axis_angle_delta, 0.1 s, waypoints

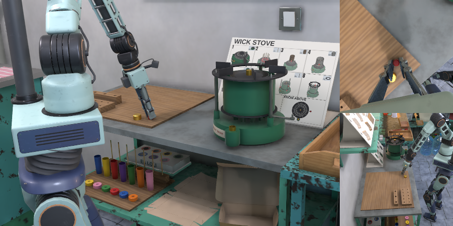R 334 346 896, 29 4 -96, 11 -99 -1, 20. Base. Camera -43 -1182 1408, 27 91 -31, 95 -30 -5

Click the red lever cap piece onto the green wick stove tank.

position: 0.6 -0.7 3.0; rotation: -0.29 -0.43 0.86 0.7; gripper: 0.0
base: 0.0 0.0 0.0
